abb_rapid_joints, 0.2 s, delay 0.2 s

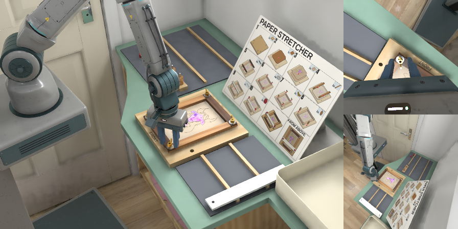R joints 27 42 -26 122 44 25 60, 334 -314 58, 0 0 -100, -52 85 0, 34. Torso joints 577. Base. Camera -226 -1227 1065, 41 65 -64, 81 -58 -7
MoveAbsJ [27.2,42.0,-25.9,122.4,43.9,25.1,60.4], vmax, fine, tool0;
g_MoveTo 33.7;
Set_torso [576.5];
Set_base [0.0,0.0,0.0];

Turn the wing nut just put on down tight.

MoveAbsJ [29.6,38.9,-25.6,126.9,44.0,23.1,56.9], vmax, fine, tool0;
Set_base [-0.1,0.0,0.0];
